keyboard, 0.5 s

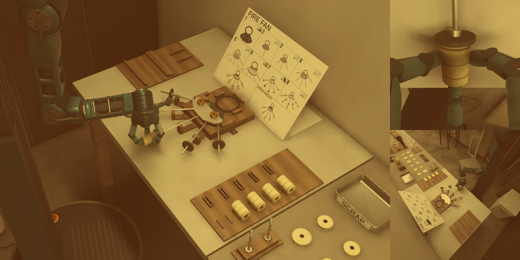R -144 1278 1215, 1 100 1, 7 1 -100, 35, tips 0 -25 152, 22 13 152, -22 13 151. Base. Camera 1324, 1 71 70, 100 -1 0

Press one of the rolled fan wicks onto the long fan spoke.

> z18 thumb 0 -22 6 index 23 16 9 middle -22 12 7
